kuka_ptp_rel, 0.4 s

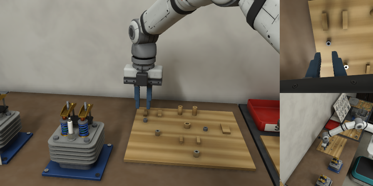R joints -33 54 66 0 60 33, 635 373 76, 0 0 -100, 0 -100 0, 22. Torso joints 534. Base. Camera -137 285 450, 91 12 -40, 13 -99 0

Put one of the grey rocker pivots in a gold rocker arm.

PTP_REL {A1 0.78, A2 2.11, A3 -1.21, A4 0.01, A5 -0.90, A6 -0.79}
